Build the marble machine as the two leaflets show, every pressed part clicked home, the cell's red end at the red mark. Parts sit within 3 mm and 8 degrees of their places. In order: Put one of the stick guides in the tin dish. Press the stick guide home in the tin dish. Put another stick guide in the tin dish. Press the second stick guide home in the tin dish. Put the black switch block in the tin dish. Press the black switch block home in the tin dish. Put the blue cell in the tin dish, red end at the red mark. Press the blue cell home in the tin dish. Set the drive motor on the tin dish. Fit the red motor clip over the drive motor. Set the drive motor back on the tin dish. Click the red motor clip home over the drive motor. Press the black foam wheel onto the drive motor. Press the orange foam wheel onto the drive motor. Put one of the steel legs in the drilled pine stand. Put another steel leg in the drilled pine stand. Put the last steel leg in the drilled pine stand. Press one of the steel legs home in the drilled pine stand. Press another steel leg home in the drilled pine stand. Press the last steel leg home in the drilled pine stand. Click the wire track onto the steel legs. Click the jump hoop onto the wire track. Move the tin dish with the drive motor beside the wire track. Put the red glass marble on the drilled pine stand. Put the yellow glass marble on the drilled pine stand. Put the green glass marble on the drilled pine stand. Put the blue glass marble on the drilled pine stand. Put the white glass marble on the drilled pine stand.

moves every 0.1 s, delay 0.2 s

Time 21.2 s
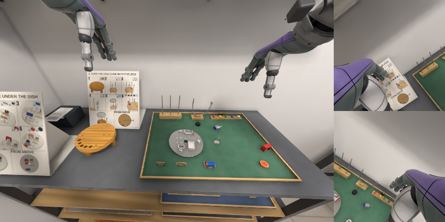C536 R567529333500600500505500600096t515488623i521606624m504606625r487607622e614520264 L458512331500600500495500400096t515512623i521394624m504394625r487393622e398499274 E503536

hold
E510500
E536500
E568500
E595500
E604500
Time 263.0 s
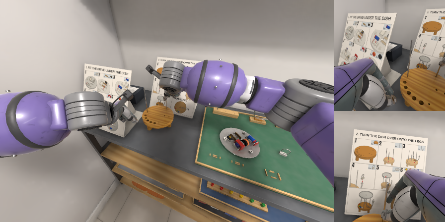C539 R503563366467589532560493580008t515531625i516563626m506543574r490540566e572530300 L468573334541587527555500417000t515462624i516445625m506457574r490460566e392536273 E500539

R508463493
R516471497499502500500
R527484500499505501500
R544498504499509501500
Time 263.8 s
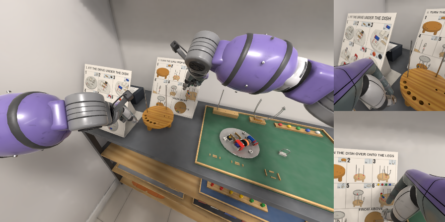C539 R535553367473589536575496566004t515533625i516561625m506543574r490540566e589524292 L468573334542587527555500416000t515462624i516445625m506457574r490460566e392536273 E500539

R570512508498515501500e526504481
R566510507498514501500e521504483
R562510507498513500500e517504485
R547510506499511500500e510503491
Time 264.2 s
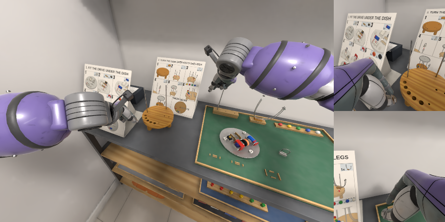C539 R565558370479590538587499549004t515533625i516561625m506543574r490540566e601526284 L468573334542587527555500416000t515462624i516445625m506457574r490460566e392536273 E500539

R531511505499508500500
R514514504
R503519504
R499523504
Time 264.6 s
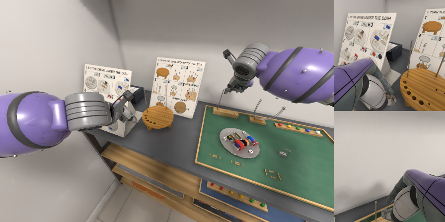C539 R576563372482591539591500541004t515533625i516561625m506543574r490540566e604528281 L468573334541587527555500417000t515462624i516445625m506457574r490460566e392536273 E500539

R497522504
R498517503
R499511502
R499505501
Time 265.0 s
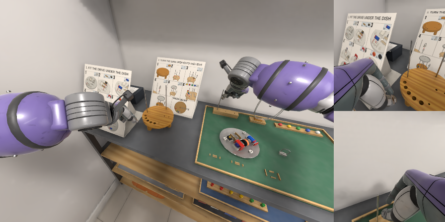C539 R576572374483591538591500541004t515533625i516561625m506543574r490540566e603532282 L468573334541587527555500417000t515462624i516445625m506457574r490460566e392536273 E500539

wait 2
R500500500
hold
R499504502
R498508504
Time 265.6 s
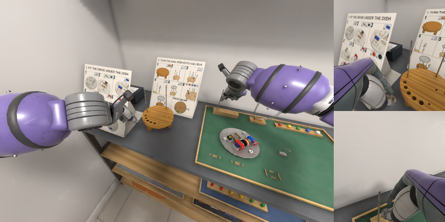C539 R575573374483591539591500541004t515533625i516561625m506543574r490540566e602533282 L468573334541587527555500417000t515462624i516445625m506457574r490460566e392536273 E500539

R497514507498500500500
R497517509e490503509
R496515508499500499500
R498509505499500499500
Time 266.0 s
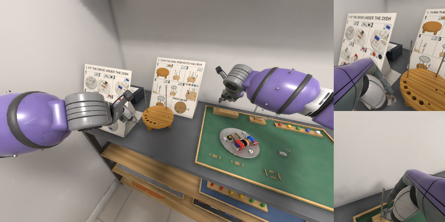C539 R574579377483591537591501541004t515533625i516561625m506543574r490540566e599534284 L468573334541587527555500417000t515462624i516445625m506457574r490460566e392536273 E500539

R499505502
R500501501
hold
Rt500503500i500499501
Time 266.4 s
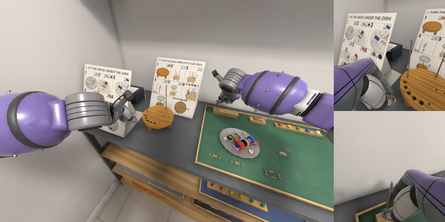C539 R574581378483592536591500541004t515533625i516561625m506543574r490540566e598535286 L468573334541587527555500417000t515462624i516445625m506457574r490460566e392536273 E500539

Rt500505500i500496501
Rt500505500i500495500
Rt500505500i501493500
Rt500505500i501493500
hold
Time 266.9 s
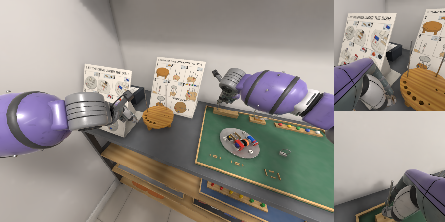C539 R574581378483592536591500541000t515538625i516556626m506543574r490540566e598535286 L468573334541587527555500417000t515462624i516445625m506457574r490460566e392536273 E500539

Rt500505498i501495498m500500499r500500499
Rt500508496i501493497m500500497r500500497
hold
Rt501509497i501491497m500500497r500500497
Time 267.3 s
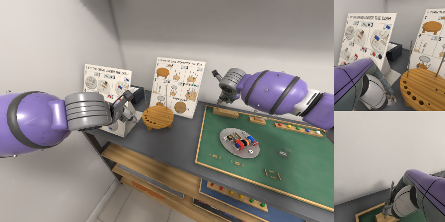C539 R574581378483592536591500541000t515540624i516554626m506543572r490540564e598535286 L468573334541587527555500417000t515462624i516445625m506457574r490460566e392536273 E500539

Rm500500497r500500497
Rm500500497
Rm500500497r500500497
Rt501506498i501493498
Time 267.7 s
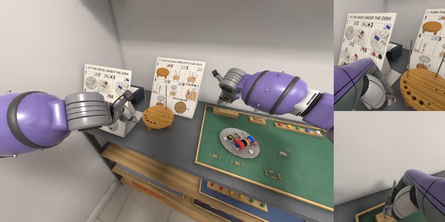C539 R574581378483592536591500541000t515540624i516554626m507543569r490540561e598535286 L468573334541587527555500417000t515462624i516445625m506457574r490460566e392536273 E500539

Rt500502499i500498499m500500501r500500501
Rt500499500i500501500
Rt500499500
Rt500498500i500502500
Rt500498500i500502500
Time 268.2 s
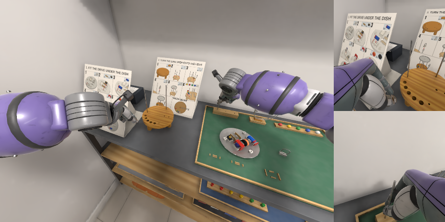C539 R574581378483592536591500541000t514538624i516555626m507543569r490540561e598535286 L468573334541587527555500417000t515462624i516445625m506457574r490460566e392536273 E500539

Rt500494500i499506500m500500501r500500501
Rt501494500i499507500m500500502r500500503
Rm500500502r500500504
Rm500500502
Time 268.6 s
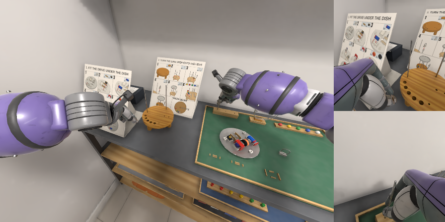C539 R574581378483592536591500541002t514535624i516559626m507544570r490540562e598535286 L468573334541587527555500417000t515462624i516445625m506457574r490460566e392536273 E500539

Rm500500502r500500502
Rm500500502
Rm500500502
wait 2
R502500499501500503500t500502500i500496499
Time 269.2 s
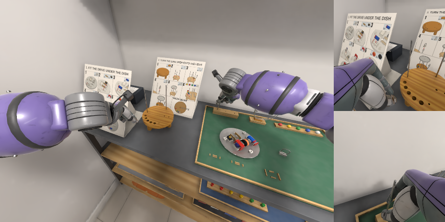C539 R574581378483592536591500541007t515531624i515563626m507543574r490540566e598535286 L468573334541587527555500417000t515462624i516445625m506457574r490460566e392536273 E500539

R504500499501500505500t500506499i501492498m500500498r500500498
R504500499t500504500i501494500m499500500r500500501
Rt500503500r500500501
Rt500502501i500498501m500500501
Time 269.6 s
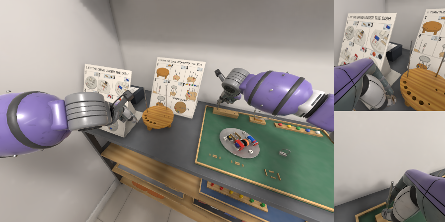C539 R575581378479591537591504541000t515535624i516557625m506544573r490540565e599535284 L468573334541587527555500417000t515462624i516445625m506457574r490460566e392536273 E500539

Rt500503500i501495500
Rt500504500i501494500
hold
Rt500504499i500496498r500500499
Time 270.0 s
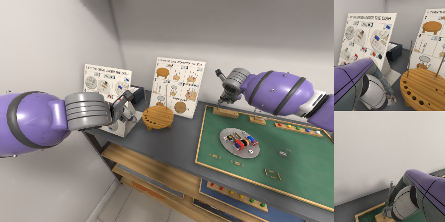C539 R575581378479591537591504541000t515537625i517554626m506544574r490540566e599535284 L468573334541587527555500417000t515462624i516445625m506457574r490460566e392536273 E500539

Rt501508497i501494497m500500497r500500497
hold
Rt501511497i501495498m500500497r500500497
R500499500t501508498i500497499m500500497r500500497
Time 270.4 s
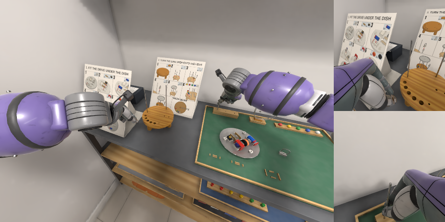C539 R575581378479591537591504541000t515536625i517550625m506544571r490540564e599535284 L468573334541587527555500417000t515462624i516445625m506457574r490460566e392536273 E500539

R499494500501500499500m500500497
R498488499r500501498
R497483497501500498500t501509498
R496479494501500497500
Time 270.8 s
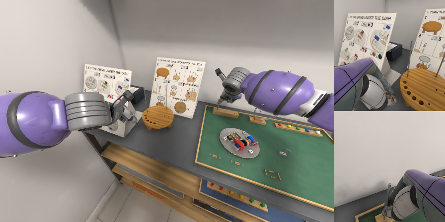C539 R574578378480591538591503541000t515536625i517551625m506544568r490541561e600535284 L468573334541587527555500417000t515462624i516445625m506457574r490460566e392536273 E500539

R493477483
R489476473e511489491
R486472470500499500500e511486490
R483472472500497500500e509487491
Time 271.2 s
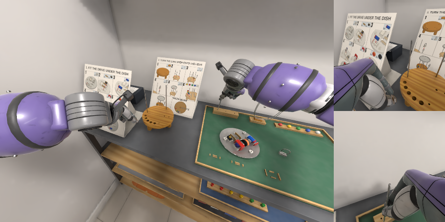C539 R571568371483590539591500541000t515537625i517551625m506544568r490541560e603531282 L468573334542587527555500416000t515462624i516445625m506457574r490460566e392536273 E500539

R475481480500491500500t501509497
R464494486499484500500t502510497i501496499m500500499
R451500487499477500500t502511497i501495498r500501499
R439500485500471501500t501508498i500496499e494500506
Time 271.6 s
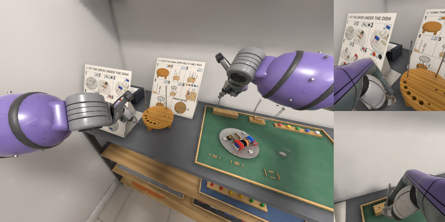C539 R560561362478590537585499553000t515537625i517551626m506544568r490541560e605528280 L468574334541587527555500417000t515462624i516445625m506457574r490460566e392537273 E500539

R433500484500469501500e491498509
R430500483500467500500i501493498r500499500e487500512
R430499483500466500500i502491497e482501515
R431501484500467501500t501507497e480502516
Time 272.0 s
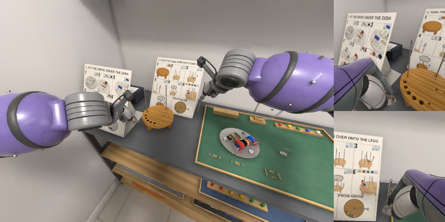C539 R531561354464591523553499585000t515539625i516554626m506544567r490542559e600528284 L468573334541587527555500417000t515462624i516445625m506457574r490460566e392536273 E500539

R429507484499467501500t501509497m500501499r500501499e476505518
R433512485499469501500t501510497i501491497e473508518
R448510488500475501500m500501498r500501498e477507514
R468505493501485501500e484504509
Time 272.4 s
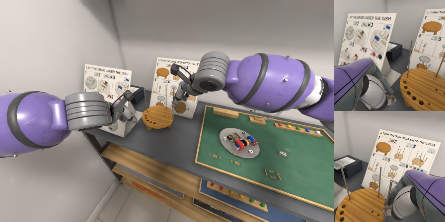C539 R498564345458591501503500600000t515539624i517553626m506544566r490542559e590530291 L468573334541587527555500417000t515462624i516445625m506457574r490460566e392536273 E500539

R484502496500492501500
Rt501507498i501492498
Rt501506498i501494498m500499501r500500501
Rr500499502
